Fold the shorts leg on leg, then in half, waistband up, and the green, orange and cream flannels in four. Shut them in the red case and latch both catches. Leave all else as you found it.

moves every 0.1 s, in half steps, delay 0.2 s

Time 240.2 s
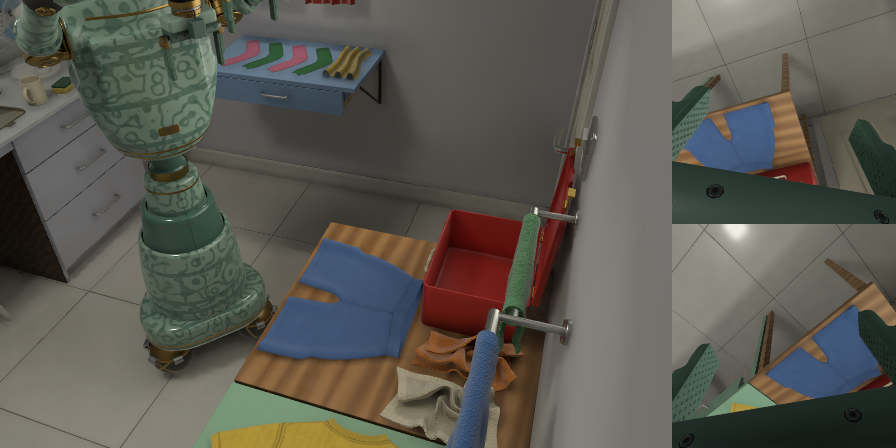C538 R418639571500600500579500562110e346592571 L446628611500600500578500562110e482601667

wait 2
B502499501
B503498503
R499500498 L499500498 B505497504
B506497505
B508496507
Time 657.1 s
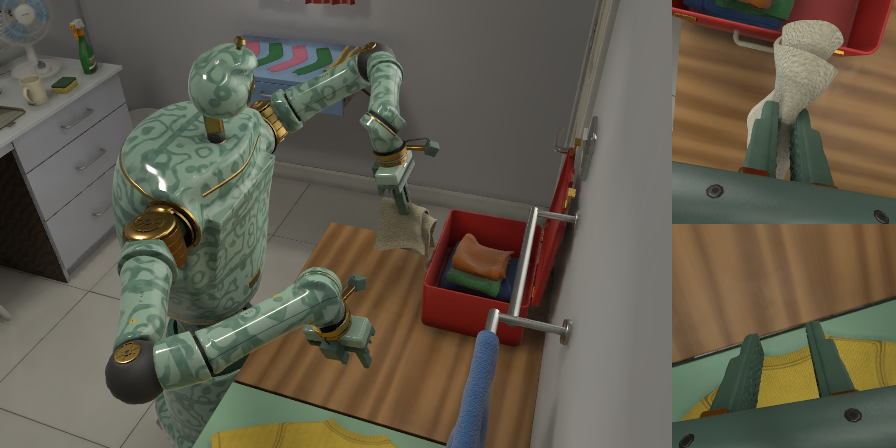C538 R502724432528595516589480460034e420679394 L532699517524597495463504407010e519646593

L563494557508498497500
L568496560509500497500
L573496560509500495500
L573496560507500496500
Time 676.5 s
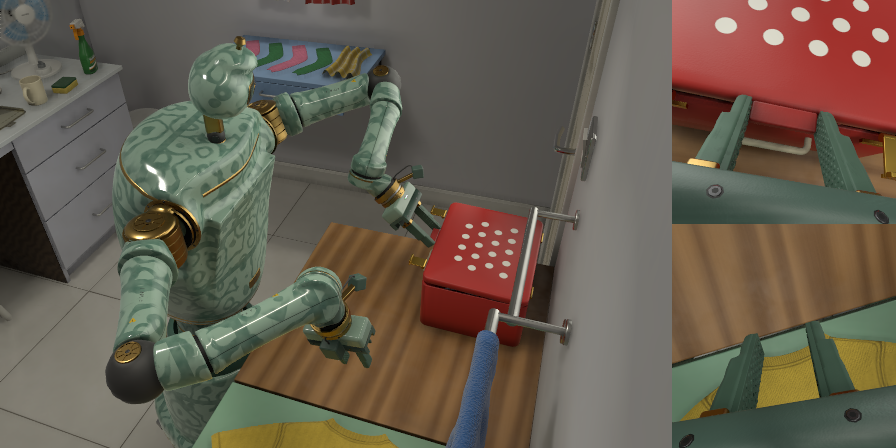C538 R502724432528595516589480460034e420679394 L549722520570566473464500407050e523666603

hold
R506496504501500497495 L499502498501500502500
R514492510501502496491 L499504498503500503500
R527486518501502496500 L500506500504500505500
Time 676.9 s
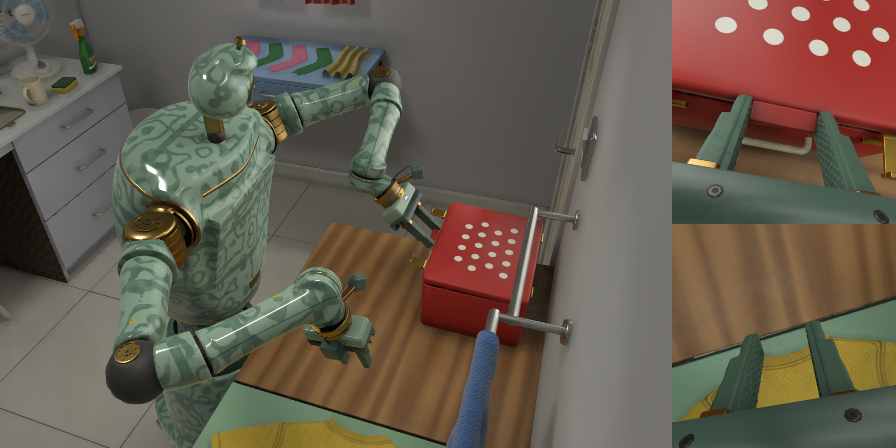C538 R502724432529594516589480460034e420679394 L549722520570566473464500407050e523666603

R540480525503500495496 L500508500
R551474534503500495500 L500508500502500506500
R558470542503502495496
R564470546502502493500
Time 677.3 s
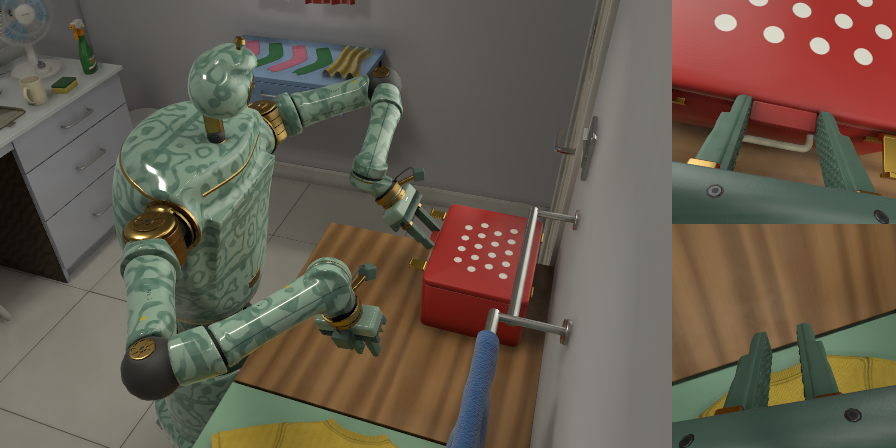C538 R509720437532593517588477459021e425679395 L549724520569568474464500407050e524667603

R571470548502502493496
R574468553504502492500
R574470558504502492496
R571474557504502492500
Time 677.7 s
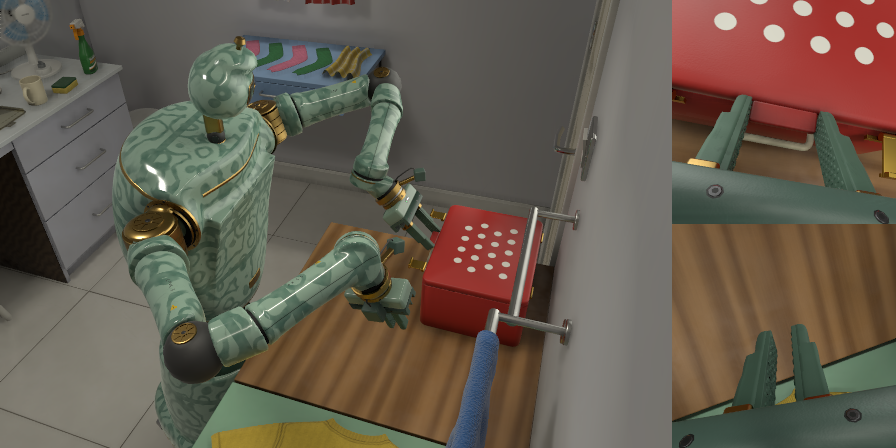C538 R524714447536591518587475457013e440676400 L549724520568569474464500407050e524667603

R569478557504502492500 L502500499
R565484557501502491500
R558490555501502491500
R554496556
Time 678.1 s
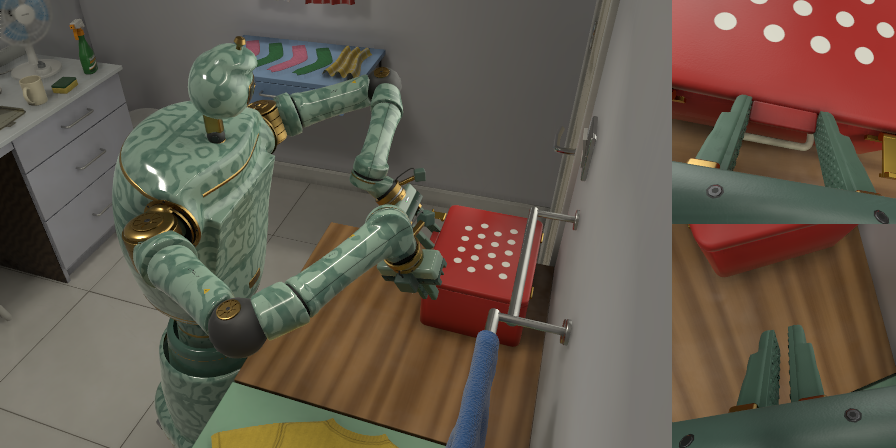C538 R540708460541589520585472455009e456674410 L549724520568569474464500407050e524667603

R553500558501500496503
R555504564501500496503
R556508568501502496495
R557512572
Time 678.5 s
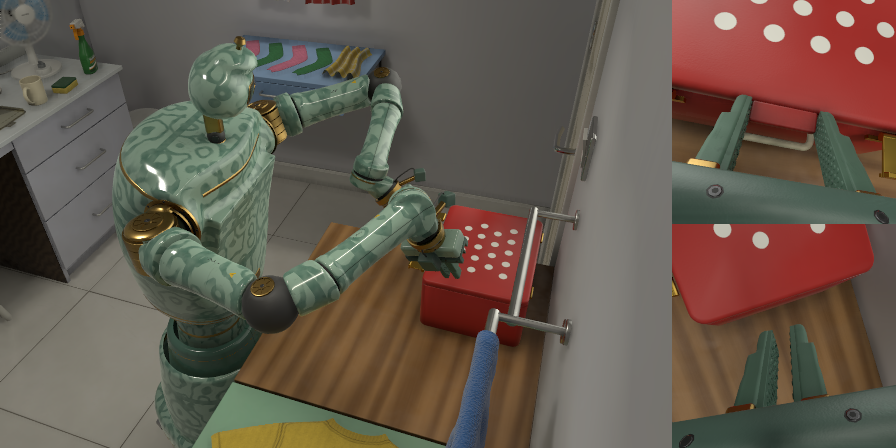C538 R552708473544588521584469454012e467674421 L549724520568569474464500407050e524667603

R557514572501500496495
R555514570
R549516566501502496500
R543518560
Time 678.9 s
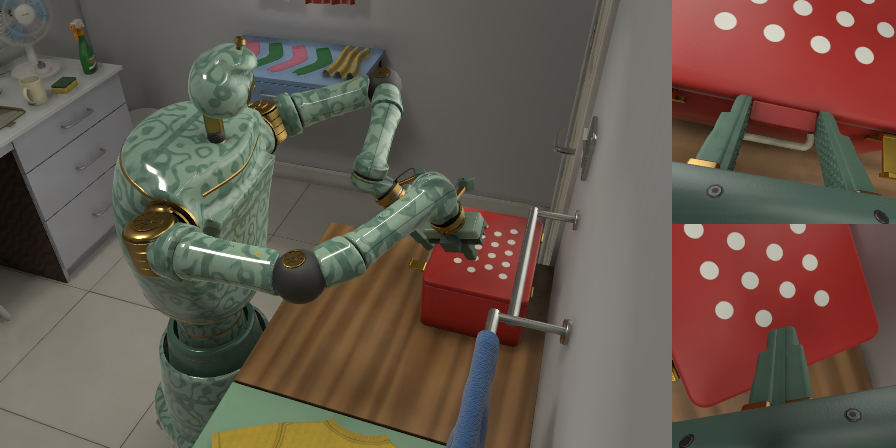C538 R565711489545587521583468454000e478674437 L549724520568569474464500407050e524667603

R538518553501502496500
R528516541
R520516529501500496500
R512518517
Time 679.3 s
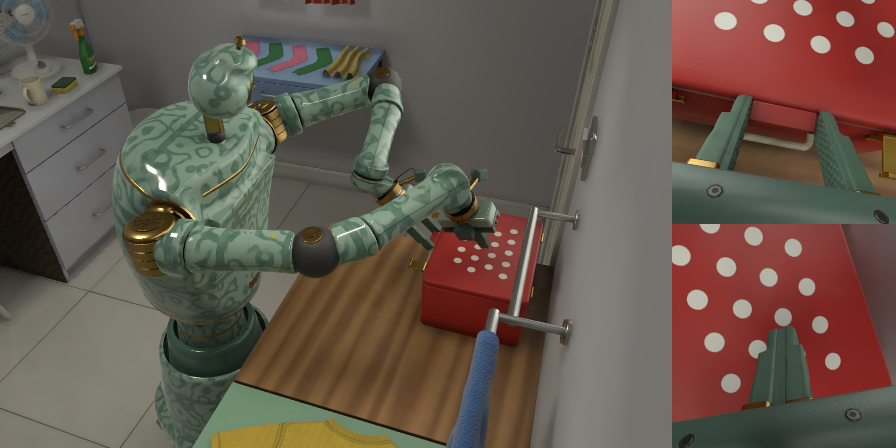C538 R574715502547586521582467453000e484676455 L549724520568569474464500407050e524667603

R506520511501500497500
R503524508
R503522508
R502518506
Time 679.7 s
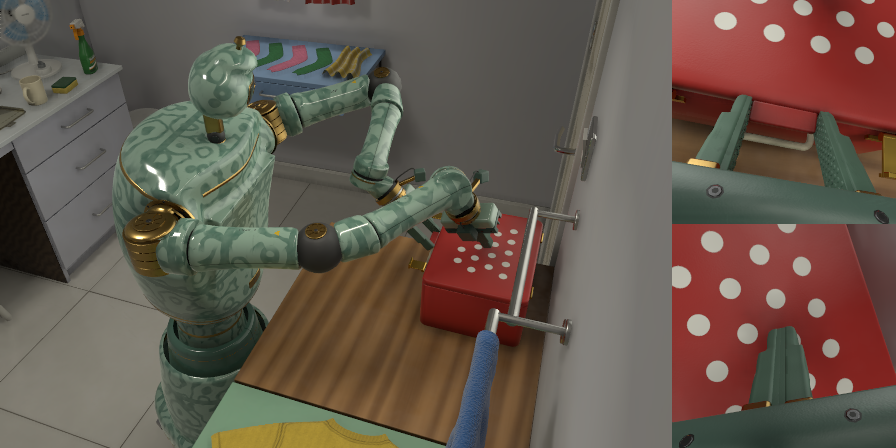C538 R576719506549585521581466452000e485678461 L549724520568569474464500407050e524667603

R501514504
hold
hold
hold
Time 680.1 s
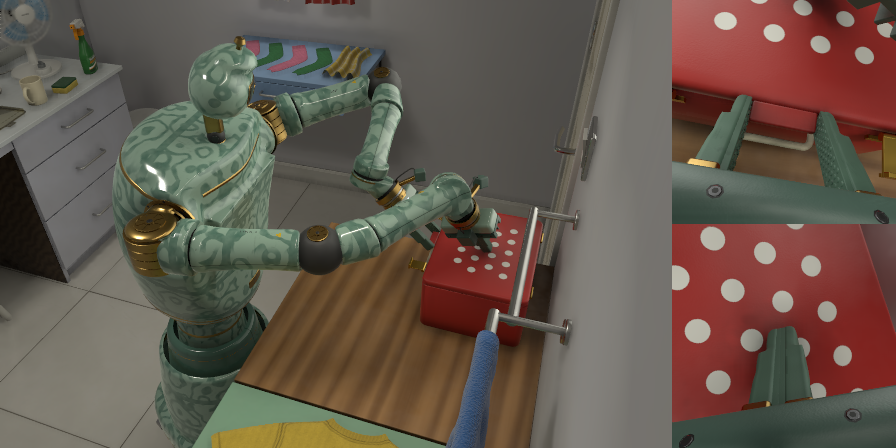C538 R576723507549585521581466452000e486681462 L549724520568569474464500407050e524667603

hold
hold
R502500499
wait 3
R500504500 L502500499500500500490
R500508500 L502500499500500500514
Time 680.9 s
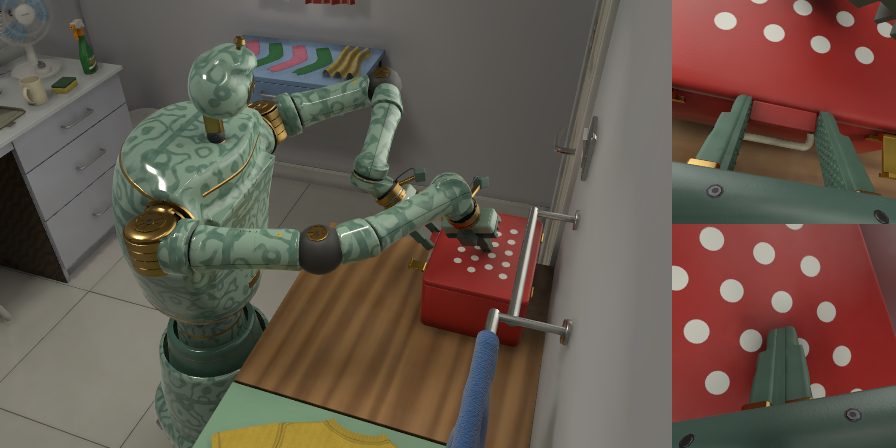C538 R577723507549585521581466452000e486681462 L549724520567569474464500407050e524667603

R500510500
R500512500 L500498500502502499513
R500512500 L496494501505504503500
L492488503509508503500e496480499
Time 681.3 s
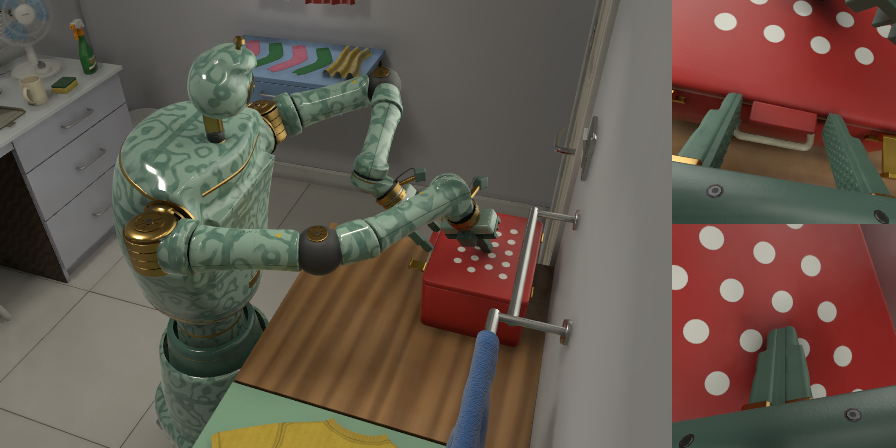C538 R577723507549584522581465452000e486681462 L549724520568569474464500407064e524667603

L487480506511510503500e493472504
L482474510509508503497e491474505
L485478511509508503500e492480507
L488482508509510503495e492482507
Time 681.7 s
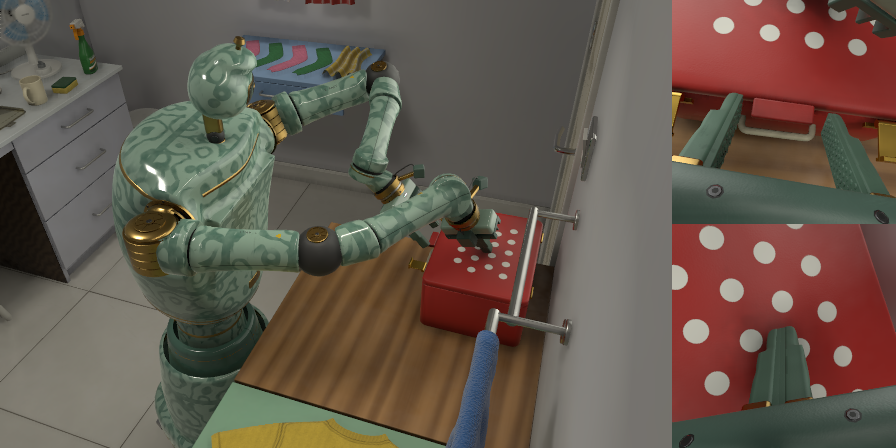C538 R577723507549584522581465452000e486681462 L546721521565572475458506409060e523663604

L492488507513516500500
L496492508518522498495
L499494511521524499500
L500496513519524500495
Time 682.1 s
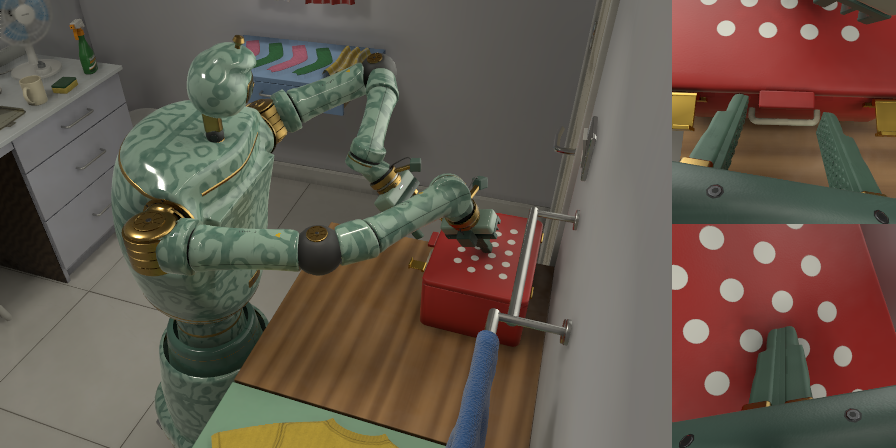C538 R577723507549584522581465452000e485681462 L544717523562575475449514415050e521659606

L501496515516524499500
L501496515516522499495
L503496516516520499500
L504496518515520499495
